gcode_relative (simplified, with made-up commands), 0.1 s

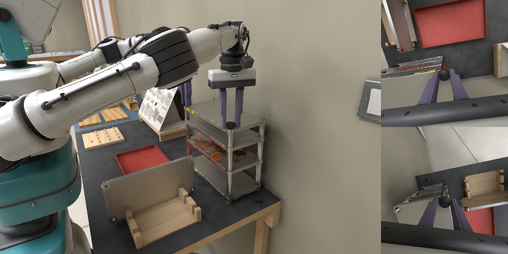R 587 -135 314, 0 0 -100, -95 31 0, 33. L 577 165 314, 0 0 -100, 0 100 0, 28. Base. Camera 192 -678 582, 39 84 -38, 89 -44 -5

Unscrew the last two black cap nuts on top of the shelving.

T1 G91 G1 X0.0 Y0.0 Z0.0 A0.0 B0.0 C0.0 S0.4
T2 G91 G1 X0.0 Y0.0 Z0.0 A0.0 B0.0 C0.0 S0.0
